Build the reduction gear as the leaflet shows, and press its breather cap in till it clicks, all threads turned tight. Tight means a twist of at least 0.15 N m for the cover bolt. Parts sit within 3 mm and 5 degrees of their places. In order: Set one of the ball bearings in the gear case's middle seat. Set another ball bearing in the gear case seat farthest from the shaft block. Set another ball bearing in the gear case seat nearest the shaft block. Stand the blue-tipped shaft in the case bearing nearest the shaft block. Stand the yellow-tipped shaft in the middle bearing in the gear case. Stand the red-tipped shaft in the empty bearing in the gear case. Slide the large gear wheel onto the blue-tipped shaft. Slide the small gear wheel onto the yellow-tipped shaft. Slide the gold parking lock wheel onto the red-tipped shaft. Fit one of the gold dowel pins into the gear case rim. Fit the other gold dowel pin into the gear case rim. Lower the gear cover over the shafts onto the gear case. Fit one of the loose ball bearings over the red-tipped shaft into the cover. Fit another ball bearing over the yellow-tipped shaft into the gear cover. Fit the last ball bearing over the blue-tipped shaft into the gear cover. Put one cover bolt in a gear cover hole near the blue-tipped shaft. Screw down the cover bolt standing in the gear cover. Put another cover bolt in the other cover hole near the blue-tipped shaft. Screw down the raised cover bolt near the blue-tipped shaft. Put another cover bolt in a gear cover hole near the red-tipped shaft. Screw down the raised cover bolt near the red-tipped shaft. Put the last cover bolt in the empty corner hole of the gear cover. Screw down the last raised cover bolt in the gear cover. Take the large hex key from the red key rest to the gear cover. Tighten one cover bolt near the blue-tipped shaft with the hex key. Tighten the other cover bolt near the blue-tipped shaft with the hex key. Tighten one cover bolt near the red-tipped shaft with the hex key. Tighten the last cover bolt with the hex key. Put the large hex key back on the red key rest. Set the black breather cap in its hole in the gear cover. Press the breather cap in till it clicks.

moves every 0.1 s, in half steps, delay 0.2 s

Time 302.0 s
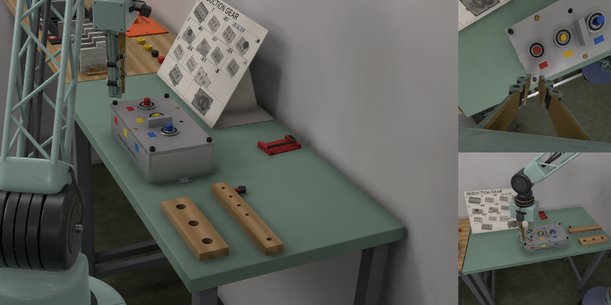C528 R437681685499600502477502403026e432530586

R575498489507592505500
R572510491505592506500
R568512489505592506500
R564510490506592508500
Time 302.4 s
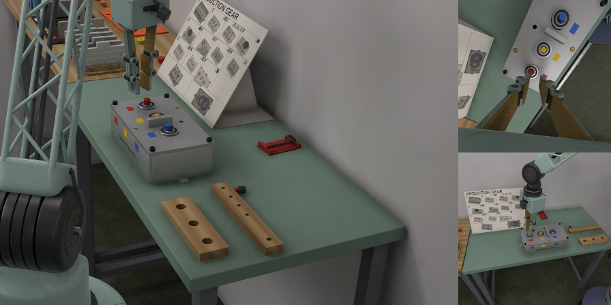C528 R453680683497600508420502440026e441528581

R559510491505592509500
R559510491504592512500
R556510494504592512500
R557508491504592512500
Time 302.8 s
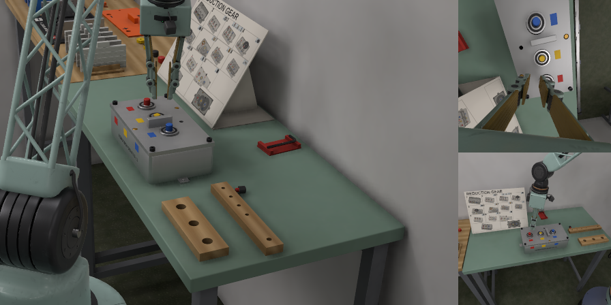C528 R465682681496599513400497498026e446527579

R554510490504590515500
R555508492505590516500
R555510492504592518500
R554510490503592520500
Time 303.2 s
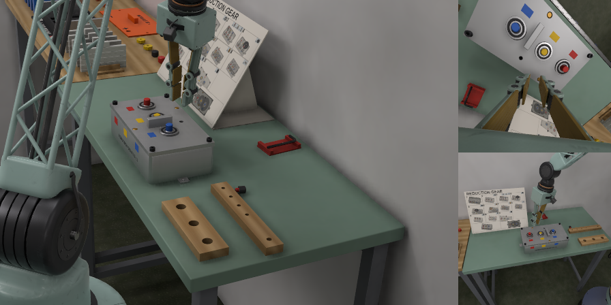C528 R479685679495598520430483569026e453527576

R555510492503590520500
R555508492503590523500
R553508493503590523500
R554510490504588525500
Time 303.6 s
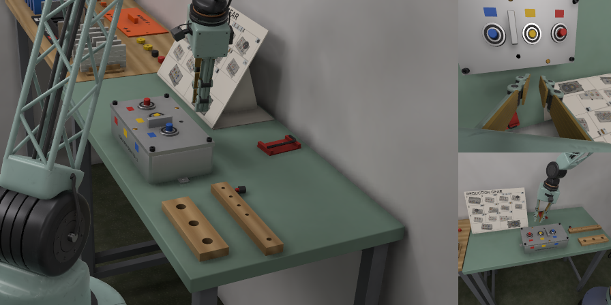C528 R491687677494597525495474596026e460528575

R552510492503588526500
R555510492501588527500
R553510493502586529500
R557510491502586532500
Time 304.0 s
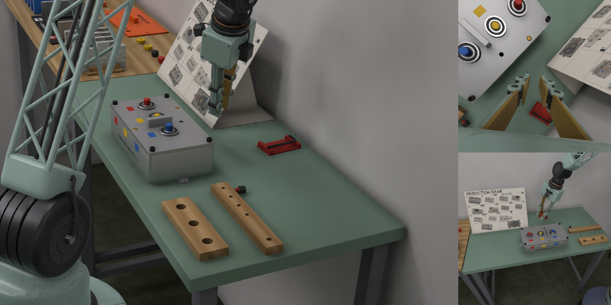C528 R502689676493595531554478581026e465528574

R559512491502586532500
R559512491501586533500
R559510491502586534500
R564510490500586536500
